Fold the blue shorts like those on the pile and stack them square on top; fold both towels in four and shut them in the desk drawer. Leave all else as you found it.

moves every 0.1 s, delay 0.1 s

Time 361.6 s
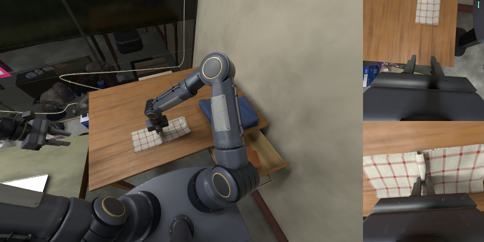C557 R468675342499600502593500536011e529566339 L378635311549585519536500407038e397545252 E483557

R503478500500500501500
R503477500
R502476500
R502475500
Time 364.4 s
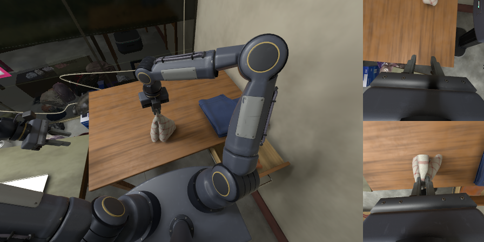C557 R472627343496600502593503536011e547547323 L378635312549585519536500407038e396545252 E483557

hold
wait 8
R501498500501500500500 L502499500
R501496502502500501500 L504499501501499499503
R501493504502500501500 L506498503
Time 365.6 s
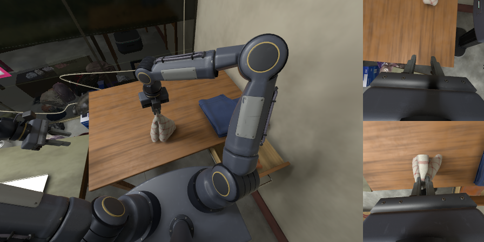C557 R472627343496600502593503536011e547547323 L378635312549585519536500407038e396545252 E483557

R500490506503500501500 L508498505501498498500
R500487509504500501500 L510497507501497497500
R500485510505500502500 L512497507501497497500
R499483512506500502500 L514497509502497497500
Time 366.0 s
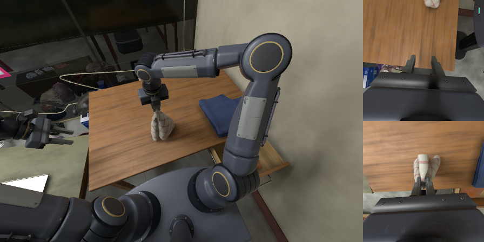C557 R471623346494600506593503536011e548546321 L381634314552583521539500408041e397545252 E483557

R499481514506500502500 L515497511502496496500
R499479515507500502500e503499497 L516497512502495496500
R499478516508500503500 L518497512502495496500
R499477517508500503500 L519496513503495495503
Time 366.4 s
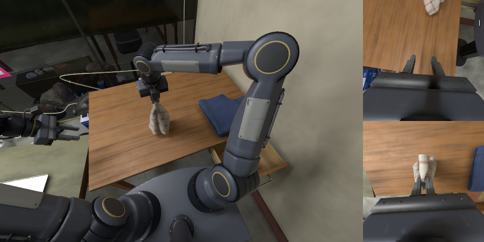C557 R470615352491598515593502536011e549544319 L387633319555579527544500410041e397545252 E483557

R498475518508500503500 L519496513503495495500
R498475519508500502500 L519496514503495495500
R498475519509500502500 L520496515503495495500
R498474519509500503500 L521496515503494495500
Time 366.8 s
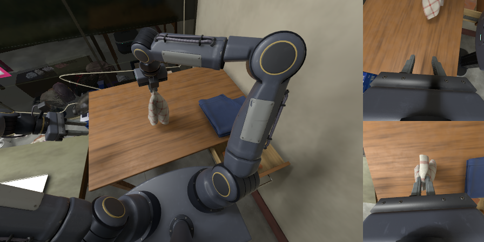C557 R469605360488596527593502537011e550543317 L394632325558574534551500414044e398544252 E483557

R498474519509501503500 L520496514504494495503
R499474518509501503500 L520495513504495495500
R498475518509500503500 L519496513503495495500
R498476517508500503500 L518496513503495496500
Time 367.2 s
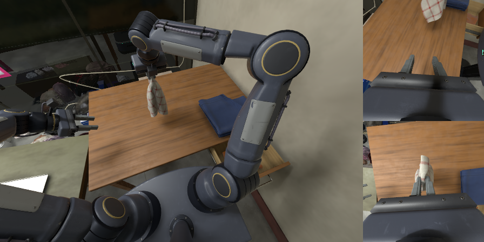C557 R468594369484591539593501536011e549541315 L403631331560568542558500418047e399544252 E483557

R499478516507500503500 L517496513503495496500
R499479515507500502500 L516496512504496496500
R499480515507500502500 L516497511503496497503
R499483513506500502500 L514497509503496497500
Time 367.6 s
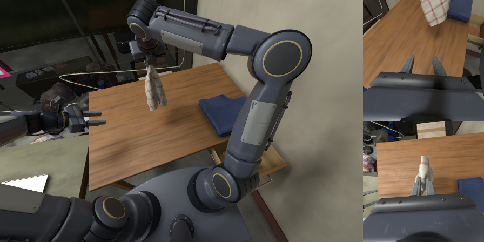C557 R467585376481585549593500536011e549541314 L410629337561562549563500422047e399544252 E483557

R499485510505500502500 L512497507503497497500
R499486508505500502500 L510498506502497498500
R500489507504500501500 L508499505501498499500
R501492505503500501500 L506498504501498499500
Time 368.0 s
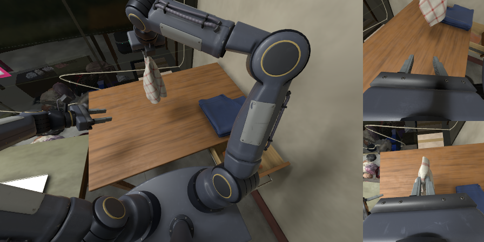C557 R466578381478581555593500536011e548541314 L415629341561557555567500426050e399544253 E483557

R500495502 L504498502501499499500
Re500502504 L503499500
R501499500
hold
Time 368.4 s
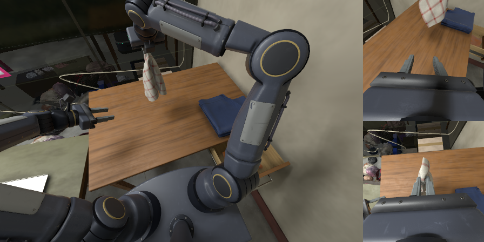C557 R465576383478579557593500536011e548541314 L417628343561556556568500427050e399544253 E483557

R501499499
hold
hold
hold
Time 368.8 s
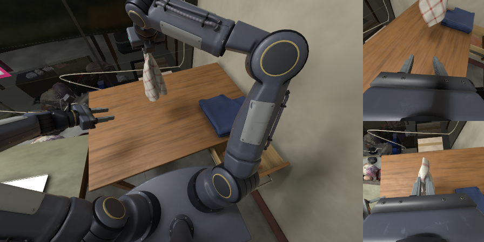C557 R466576383478579557593500536011e548541315 L417629342561556556568500427050e399544253 E483557

R501499498
hold
hold
R501499499
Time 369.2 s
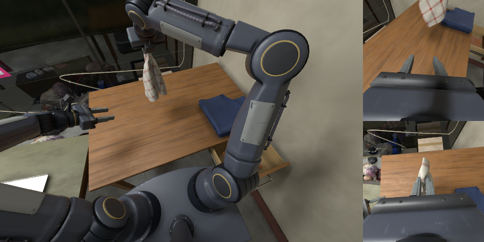C557 R465576383478579557593500536011e548541314 L417629342561556556568500427050e399544253 E483557

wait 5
R501499499500499500500 L501499500
R501499498500498500500 L501498500
R502499498500496500500 L502498500501501500500
R502499498500494500500 L503497501501502499500
R503499497500492500500 L503497502501502499500
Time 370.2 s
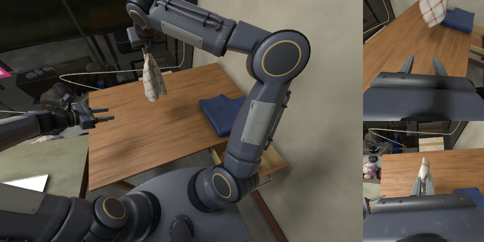C557 R466576382476579556592500539011e549541314 L417628343561556556568500426050e399544253 E483557

R503499497500490500500 L503496502501502499503
R503499496500489501500 L504496502501503499500
R503499496500487501500 L505496502501503499504
R503499496500486500500 L505495503501503499500
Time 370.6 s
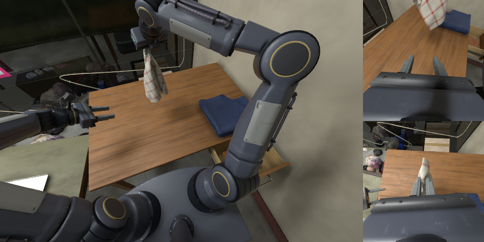C557 R466576381468579552585500552011e553541314 L418627344564554555565500424050e398545254 E483557

R503499495500485500500 L505494503502504498506
R503499495500484500500 L505495503502505498500
R504499495500482500500 L505495503501504498500
R504500495500482500500 L505494504501504498500
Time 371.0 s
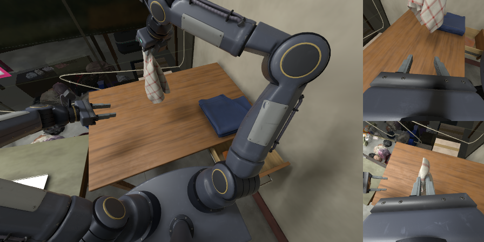C557 R467576380457579544572500570011e559542314 L420625346569551552560500420056e397546256 E483557

R504500494500482500500 L506494504502505498504
R504499494500481500500e511512512 L506494504502505498500
R504499495500481500500 L506494504502505498500
R504500495500481500500 L506493504501505498500
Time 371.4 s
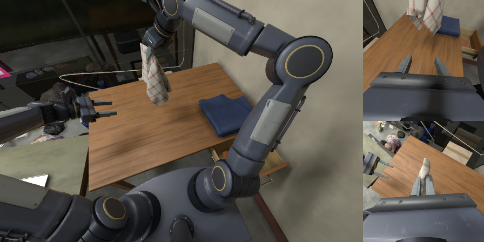C557 R468576378447579531550500587011e563546317 L422623348573548548555500416060e396548259 E483557

R503500494500481501500 L506494504501505498504
R503499494500481501500 L505494504502504498500
R504499495500481500500 L505494503502504497500
R504500495500482499500 L505494504501504497500
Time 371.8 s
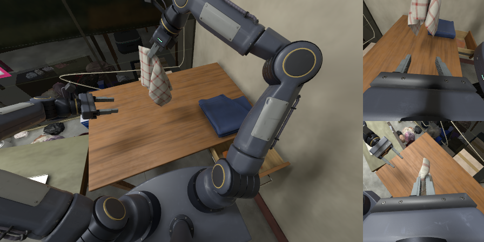C557 R470576376440578514523500597011e566551322 L424621350578545544549500413064e394550261 E483557

R503500494500483500500 L505495504501504498503
R503499494500484500500 L505495503501504499500
R503499495500485500500 L505495502501504498500
R502499496500486500500 L505495503501504498500
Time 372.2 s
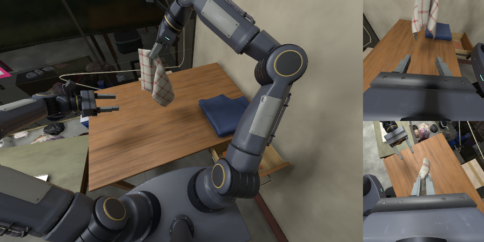C557 R471576374438579498497500600011e564556328 L426619351582542539543500410067e393552264 E483557

R502500496500487500500 L504495503501503498500
R502500496500488500500 L504496502501503499500
R502499496500490500500 L503497501500503499503
R502499497500492500500 L502497501500502499500
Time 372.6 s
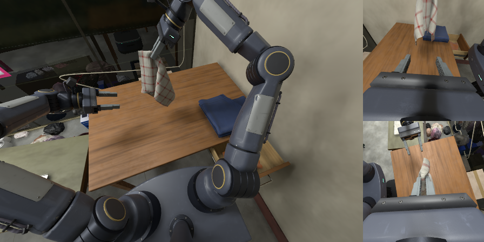C557 R472576373440579486477500597011e561560332 L428617353585539535538500408067e393553266 E483557

R502499497500494500500 L502497501501501499500
R501500497500496500500
R501499498500498500500
R501499499 L501499499
